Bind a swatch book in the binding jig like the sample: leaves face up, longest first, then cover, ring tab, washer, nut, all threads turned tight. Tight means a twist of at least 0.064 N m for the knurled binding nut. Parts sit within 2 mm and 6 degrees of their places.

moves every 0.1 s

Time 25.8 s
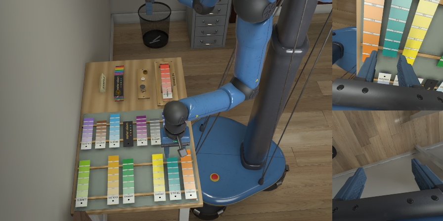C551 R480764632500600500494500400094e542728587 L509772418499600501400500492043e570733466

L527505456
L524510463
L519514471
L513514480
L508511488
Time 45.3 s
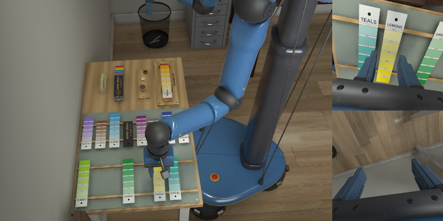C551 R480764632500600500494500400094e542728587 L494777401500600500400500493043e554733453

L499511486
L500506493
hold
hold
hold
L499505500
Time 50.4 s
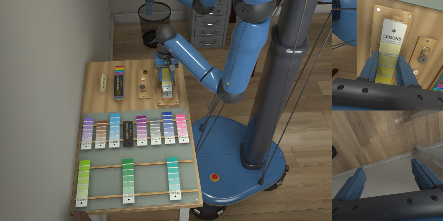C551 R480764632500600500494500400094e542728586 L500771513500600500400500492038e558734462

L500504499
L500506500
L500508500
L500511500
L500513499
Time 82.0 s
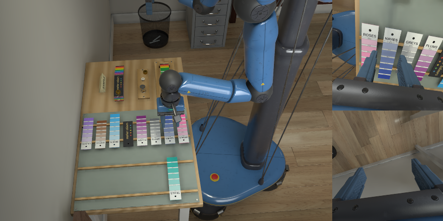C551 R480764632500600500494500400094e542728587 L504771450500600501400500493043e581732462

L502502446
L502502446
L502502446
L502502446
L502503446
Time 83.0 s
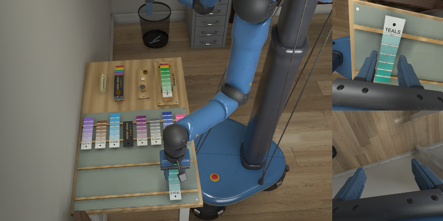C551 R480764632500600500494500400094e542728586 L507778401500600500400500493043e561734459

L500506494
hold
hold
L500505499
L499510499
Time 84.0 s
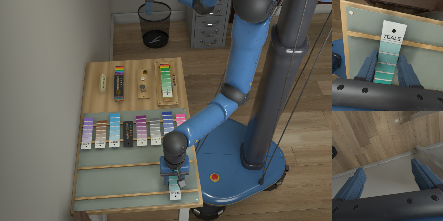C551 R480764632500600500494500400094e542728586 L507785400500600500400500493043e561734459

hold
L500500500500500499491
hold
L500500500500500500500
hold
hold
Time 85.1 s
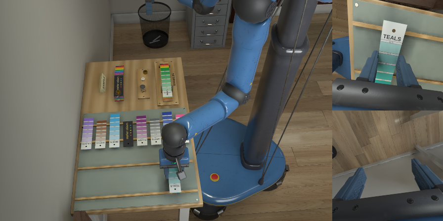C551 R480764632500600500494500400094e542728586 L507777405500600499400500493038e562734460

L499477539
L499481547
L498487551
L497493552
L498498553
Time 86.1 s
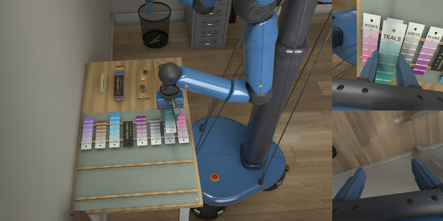C551 R480764632500600500494500400094e542728586 L504769461501600499400500493038e581732459

L497501554
L497500554501499500500
L497500555
L498500555
L498501554502500500500
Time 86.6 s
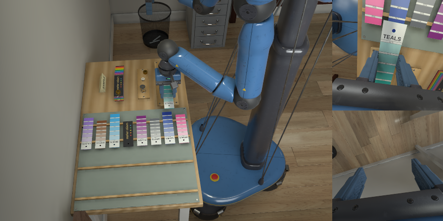C551 R480764632500600500494500400094e542728586 L502769491500600499400500492038e570733455

L497501553
L497501547
L498502538
L499503526
L499503516
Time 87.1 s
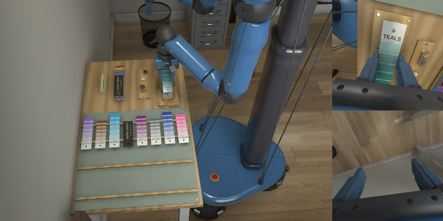C551 R480764632500600500494500400094e542728586 L501771512500600500400500492038e559734461

L499501508
hold
hold
hold
L500501499
L500503499
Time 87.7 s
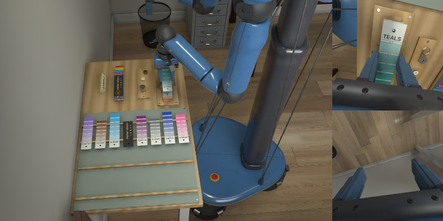C551 R480764632500600500494500400094e542728586 L501771513500600500400500492038e558734462

L500504499
L500505500
L500507500
L501509500
L501510500
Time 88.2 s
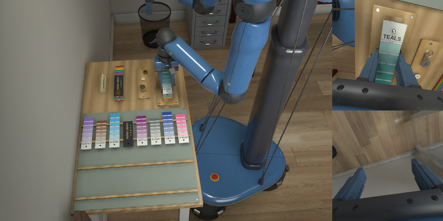C551 R480764632500600500494500400094e542728587 L501775513501600500400501492038e559734461

L500510500
L500509499
L500506500
hold
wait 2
L500500500500500500510
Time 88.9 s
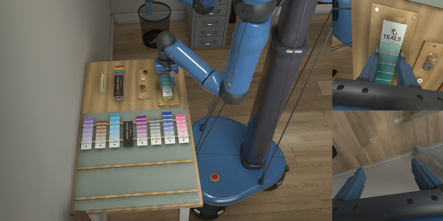C551 R480764632500600500494500400094e542728586 L501779513500600500400500492038e560734461

L500500500500500500505
hold
hold
hold
hold
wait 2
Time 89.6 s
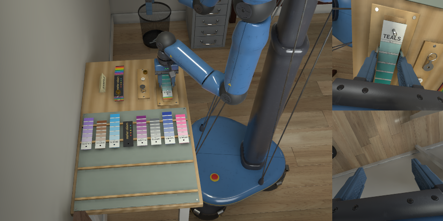C551 R480764632500600500494500400094e542728586 L501779513500600500400500492043e560734461

L500488500
L498478498
L489479487
L478486475
L470494466
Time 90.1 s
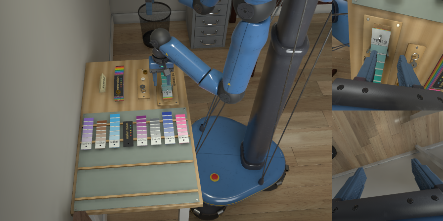C551 R480764632500600500494500400094e542728587 L494770505500600500400500492043e558734462

L466500461
L465502460
L465503460
L465503460
L464502460
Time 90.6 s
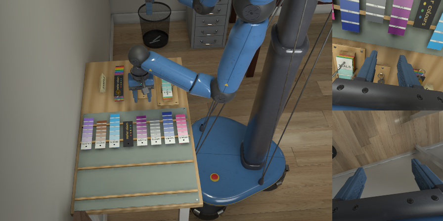C551 R480764632500600500494500400094e542728587 L475771482501600501400501492043e550733462

L464502459
L464503459
L464504460
L466505461
L470509467
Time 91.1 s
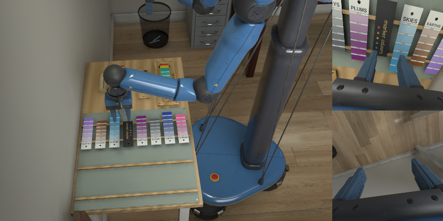C551 R480764632500600500494500400094e542728587 L456774460501600501400501492043e536730460

L477513474
L485513483
L491511490
L496506495
L499502499
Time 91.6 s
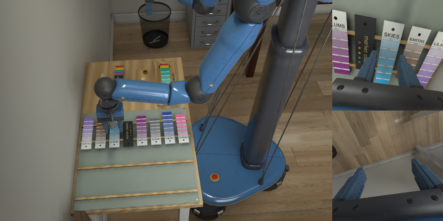C551 R480764632500600500494500400094e542728586 L450779453501600500400501492043e529728457

hold
hold
L501504500
L501509500
L501510500
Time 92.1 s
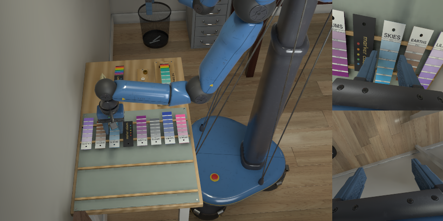C551 R480764632500600500494500400094e542728586 L450782453500600500400500492043e530728457

L501509500
L501507500
L500504500
hold
hold
L500501500500500500491
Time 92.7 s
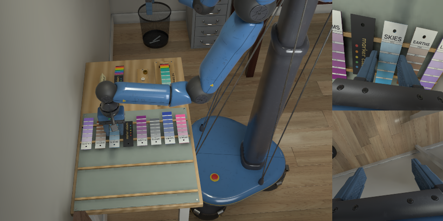C551 R480764632500600500494500400094e542728586 L450784453500600500400500492043e530728457

hold
hold
hold
hold
L500502500
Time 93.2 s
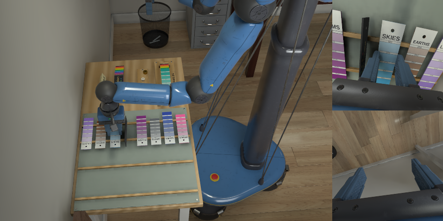C551 R480764632500600500494500400094e542728586 L450784453500600500400500492034e530728457

hold
hold
hold
L500502500500500500509
hold
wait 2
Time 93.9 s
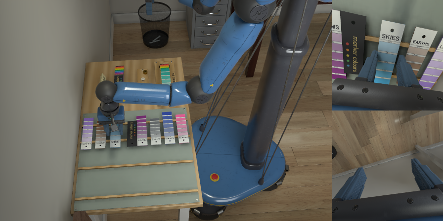C551 R480764632500600500494500400094e542728586 L450784453500600500400500492043e530728457

hold
hold
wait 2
L501498500
L501493500
L500487500
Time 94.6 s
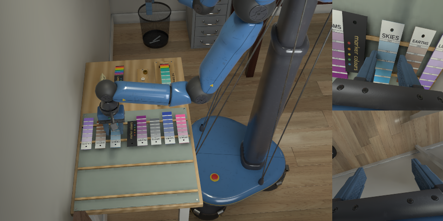C551 R480764632500600500494500400094e542728587 L450782453500600500400500492043e530728457

L500483500
L500486500
L500493500
hold
hold
L501502500500500500473
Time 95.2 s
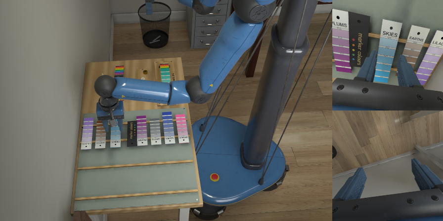C551 R480764632500600500494500400094e542728587 L450777453500600500400500492043e529728457

L503503500
hold
hold
hold
hold
hold
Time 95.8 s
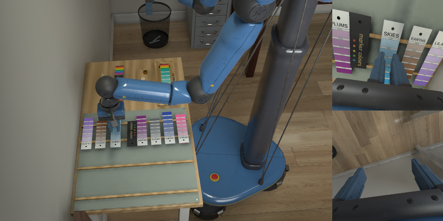C551 R480764632500600500494500400094e542728587 L451778453500600500400500492016e530728458

hold
L506502501
L513505502
L520509503
L523511503
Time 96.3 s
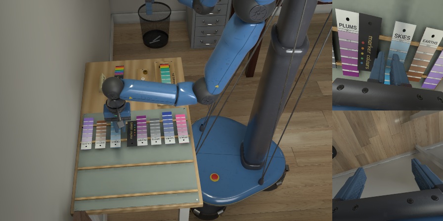C551 R480764632500600500494500400094e542728587 L458781454500600500400500492016e535730458

L517510502
L507508501
L501505500
L500503500
L501502500
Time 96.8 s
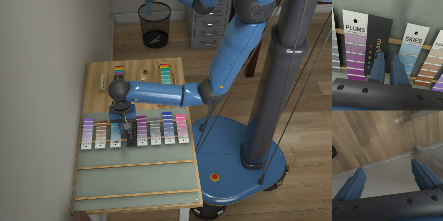C551 R480764632500600500494500400094e542728586 L461784455500600500400500492016e540731458

L503502500
L506502500
L509502500
L510502501
L509502501
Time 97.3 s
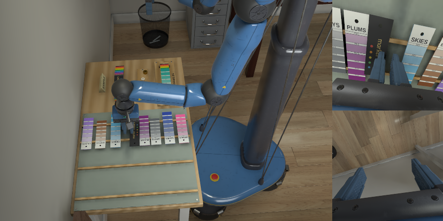C551 R480764632500600500494500400094e542728586 L464784455500600500400500492016e543732458

L506502500
L504502500
hold
L502500500
L502497500
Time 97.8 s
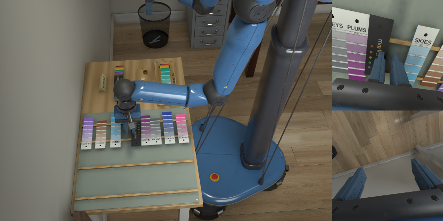C551 R480764632500600500494500400094e542728586 L465784455500600500400500492016e545732459

L500494500
L497492499
L493492499500500500527
L485494499
L478495498
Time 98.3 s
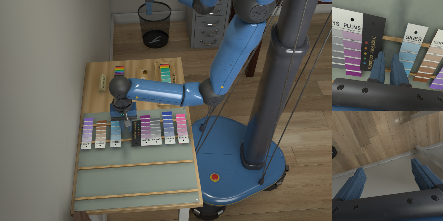C551 R480764632500600500494500400094e542728587 L460780455500600500400500492016e541731458

L476494497
L477494497
L483496498
L490497499
hold
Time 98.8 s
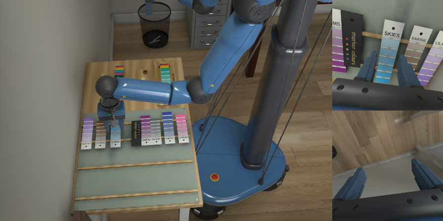C551 R480764632500600500494500400094e542728586 L451778453501600500400501492043e530728458

hold
hold
L500500500
L500501500
L500506500
L500511500
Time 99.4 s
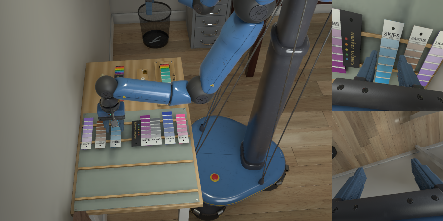C551 R480764632500600500494500400094e542728586 L451779453500600500400500492043e530728458

L500513500
L501512500
L500508500
L500504500
hold
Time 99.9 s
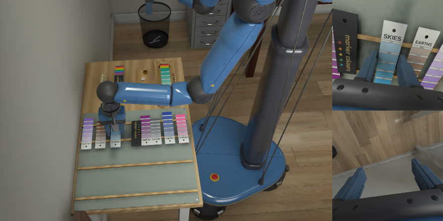C551 R480764632500600500494500400094e542728587 L451785453500600500400500492043e531728458

hold
L500500500501500500491
hold
hold
hold
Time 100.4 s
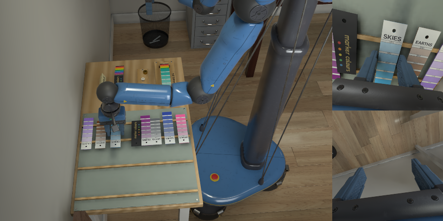C551 R480764632500600500494500400094e542728587 L451785453500600501400501492038e531728457

hold
hold
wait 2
L501491500
L503481502
L508473508
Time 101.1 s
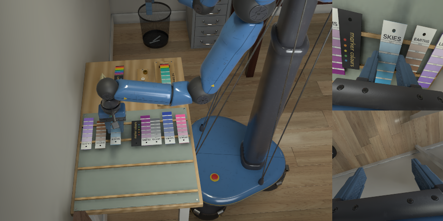C551 R480764632500600500494500400094e542728586 L452779454500600501400500492038e531729458

L514469516
L523475527500500500500
L531485536
L536493541
L537498542
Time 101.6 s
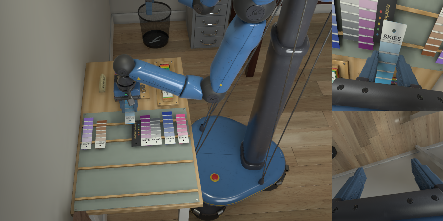C551 R480764632500600500494500400094e542728587 L467769472500600500400500492038e542732461

L536501542
L536501542500500499500
L537501541
L537501542
L536501542500500500500
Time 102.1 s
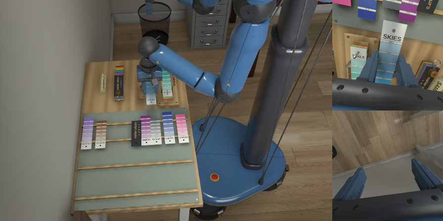C551 R480764632500600500494500400094e542728587 L487769496500600499400500492038e555734462

L535500541
L531502535
L525503529
L517503521
L510503512
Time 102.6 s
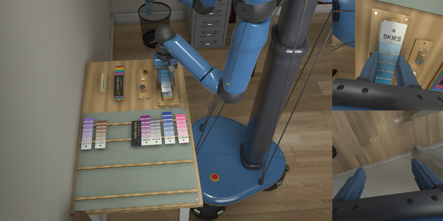C551 R480764632500600500494500400094e542728586 L500770512500600499400500492038e558734462

L505502506
hold
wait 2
L500501500
L500503500
L500504500
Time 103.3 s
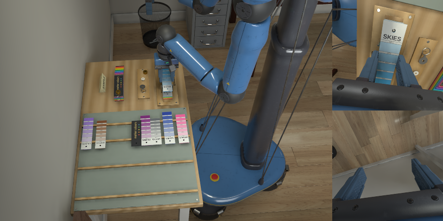C551 R480764632500600500494500400094e542728586 L501771513500600500400500492038e558734462

L500506500
L500510499
L500512499
L500511500
L500509500
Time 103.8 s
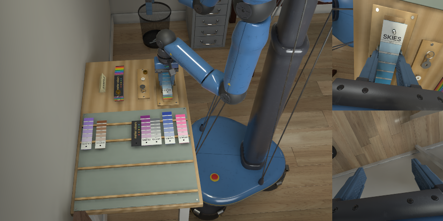C551 R480764632500600500494500400094e542728587 L501777513500600500400500492038e559734461

L500505500
hold
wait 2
L501500500500500500510
L500500500500500500505
L500499500
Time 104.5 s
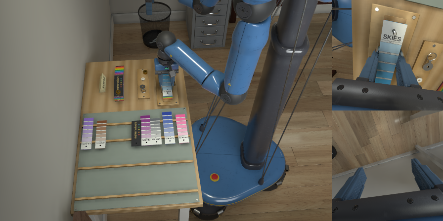C551 R480764632500600500494500400094e542728586 L501778513500600500400500492038e560734461

hold
hold
hold
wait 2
L500489500
L500478497
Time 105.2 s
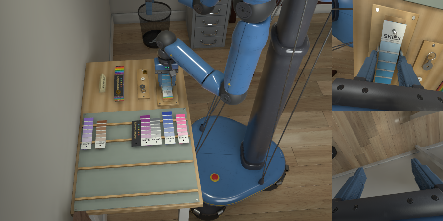C551 R480764632500600500494500400094e542728587 L501776513500600500400500492043e559734461

L500480482
L501488465
L501496453
L501501447
L502503445
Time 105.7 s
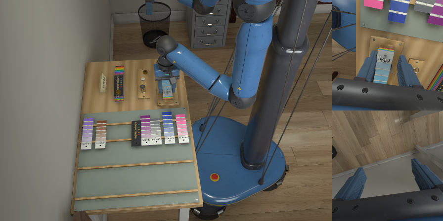C551 R480764632500600500494500400094e542728587 L501771493500600500400500492043e568733456

L502504446
L501505446499499500500
L501506448
L501511455
L500515464
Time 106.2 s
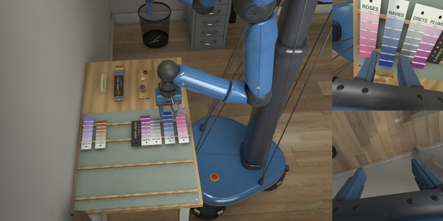C551 R480764632500600500494500400094e542728587 L503774465500600500400500491043e580732458

L500514476
L500512486
L500507493
hold
hold
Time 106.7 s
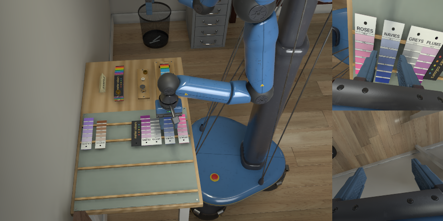C551 R480764632500600500494500400094e542728587 L503779457500600500400500491043e582732460

hold
L500505500
L501509500
L501510500
L501510500
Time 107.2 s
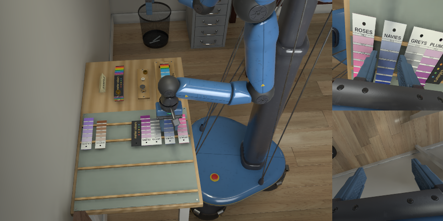C551 R480764632500600500494500400094e542728586 L503783457500600500400500491043e582731460

L500507500
L500504500
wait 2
L500499500500500500491
hold
L500500500
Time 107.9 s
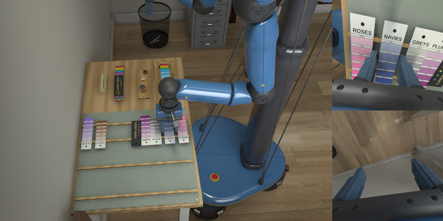C551 R480764632500600500494500400094e542728586 L503784457500600500400500491043e583731460

hold
hold
hold
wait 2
L500493501
L500484502
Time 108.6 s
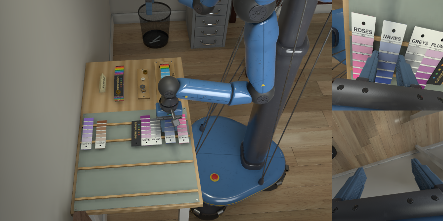C551 R480764632500600500494500400094e542728586 L503782458500600500400500491038e583731460

L500476508
L500472517
L499474529
L499481539
L499490545
